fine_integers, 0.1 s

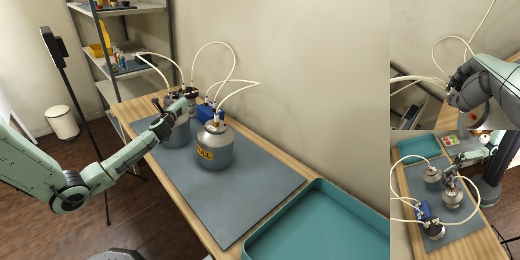R 720 71 280, 48 88 -8, 88 -48 2, 16, tips 19 36 148, 31 71 150, 8 72 150, -13 51 67. Base. Camera 126 -522 712, 63 48 -61, 60 -80 -2
72025,7111,28044,-16317,-9940,-15282,1640,1934,3637,14813,3106,7142,15019,757,7233,14953,-1344,5101,6730,0,0,0

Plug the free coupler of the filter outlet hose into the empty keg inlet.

72033,7120,28020,-16332,-9938,-15272,142,2057,5066,14388,2920,6366,14763,724,6591,14707,-1342,5105,6722,-4,0,1
